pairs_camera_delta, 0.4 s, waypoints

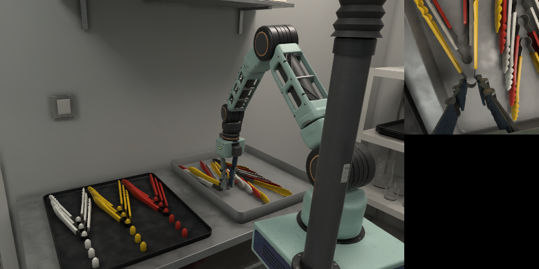R 99 187 1223, -3 95 32, 84 -14 52, 25. Base. Camera 614, 3 -95 -31

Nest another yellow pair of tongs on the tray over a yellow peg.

position x=-48 y=-28 z=-51 rotation rx=-0.1 ry=+0.0 rz=-0.1 grip=-24 | base forward=+0 left=+0 turn_left=+0.0
